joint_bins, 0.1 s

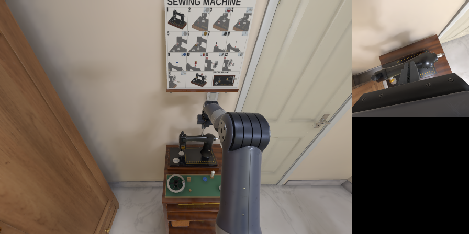R joints 4 39 63 0 53 0, 682 -37 321, 43 -2 -90, -6 -100 0, 4. Torso joints 523. Base. Head 0 32. Camera 31 154 810, 85 0 -53, 0 -100 0

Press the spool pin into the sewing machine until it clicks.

128 128 129 128 127 128 1 128 128 128 128 128 128
